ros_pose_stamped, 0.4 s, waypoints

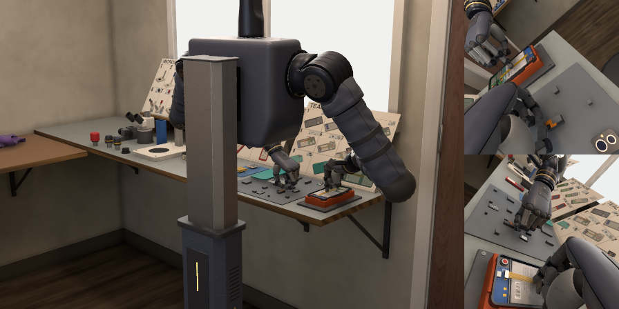R 451 -2 869, 13 30 -95, 39 86 32, 0, tips 21 44 80, 18 48 125, 6 43 74, -10 40 66, -22 39 60. L 438 169 834, 0 -3 -100, 6 100 -3, 2, tips 17 -34 106, 18 -59 108, 7 -43 75, -10 -40 66, -21 -39 60. Base. Camera -1155 -1012 1479, 72 65 -25, 67 -75 -1
right_pose: {position: {x: 0.4506, y: -0.0018, z: 0.8690}, orientation: {x: 0.206, y: 0.965, z: 0.160, w: 0.033}}
right_gripper: {position: 0.0000}
right_thumb: {thumb_x: 0.0212, thumb_y: 0.0443, thumb_z: 0.0801}
right_index: {index_x: 0.0176, index_y: 0.0481, index_z: 0.1247}
right_middle: {middle_x: 0.0059, middle_y: 0.0434, middle_z: 0.0742}
right_ring: {ring_x: -0.0100, ring_y: 0.0400, ring_z: 0.0664}
right_little: {little_x: -0.0223, little_y: 0.0392, little_z: 0.0596}
left_pose: {position: {x: 0.4379, y: 0.1687, z: 0.8335}, orientation: {x: 0.032, y: 0.999, z: -0.013, w: 0.000}}
left_gripper: {position: 0.0022}
left_thumb: {thumb_x: 0.0174, thumb_y: -0.0341, thumb_z: 0.1065}
left_index: {index_x: 0.0182, index_y: -0.0593, index_z: 0.1078}
left_middle: {middle_x: 0.0066, middle_y: -0.0434, middle_z: 0.0745}
left_ring: {ring_x: -0.0101, ring_y: -0.0404, ring_z: 0.0663}
left_little: {little_x: -0.0213, little_y: -0.0389, little_z: 0.0601}
base: {forward: 0.0000, left: 0.0000, turn_left: 0.000}

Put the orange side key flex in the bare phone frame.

right_pose: {position: {x: 0.4504, y: -0.0017, z: 0.8654}, orientation: {x: 0.207, y: 0.964, z: 0.162, w: 0.035}}
right_thumb: {thumb_x: 0.0212, thumb_y: 0.0444, thumb_z: 0.0801}
right_index: {index_x: 0.0174, index_y: 0.0485, index_z: 0.1247}
right_middle: {middle_x: 0.0059, middle_y: 0.0434, middle_z: 0.0741}
right_ring: {ring_x: -0.0098, ring_y: 0.0397, ring_z: 0.0660}
right_little: {little_x: -0.0222, little_y: 0.0386, little_z: 0.0605}
left_pose: {position: {x: 0.4380, y: 0.1687, z: 0.8294}, orientation: {x: 0.032, y: 0.999, z: -0.013, w: 0.001}}
left_gripper: {position: 0.0023}
left_thumb: {thumb_x: 0.0172, thumb_y: -0.0339, thumb_z: 0.1066}
left_index: {index_x: 0.0179, index_y: -0.0591, index_z: 0.1082}
left_middle: {middle_x: 0.0066, middle_y: -0.0434, middle_z: 0.0746}
left_ring: {ring_x: -0.0102, ring_y: -0.0406, ring_z: 0.0654}
left_little: {little_x: -0.0211, little_y: -0.0390, little_z: 0.0601}
base: {forward: 0.0000, left: 0.0000, turn_left: 0.001}
